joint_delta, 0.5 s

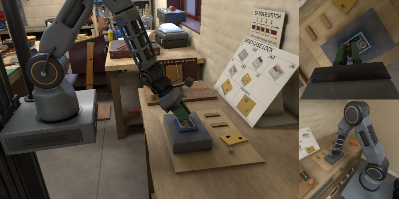R joints 2 30 130 48 -22 157, 497 -65 89, 54 -29 -79, -48 -88 0, 16. Torso joints 547. Base. Camera 268 -790 507, 13 90 -42, 98 -17 -5

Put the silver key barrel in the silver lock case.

R512500426781486300520 B500500500
